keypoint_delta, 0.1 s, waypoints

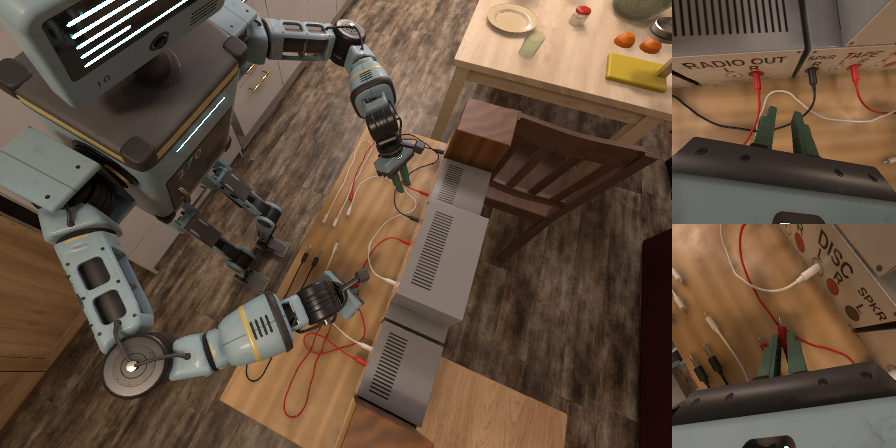R 25 786 195, 36 87 34, 69 0 -73, 10. L 183 759 498, 38 86 -34, -68 1 -73, 22. Base. Camera 844, -2 90 44, 100 2 0

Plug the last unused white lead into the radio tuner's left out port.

R500470533546500442514500446 L455500496439500485461500451 B500500500
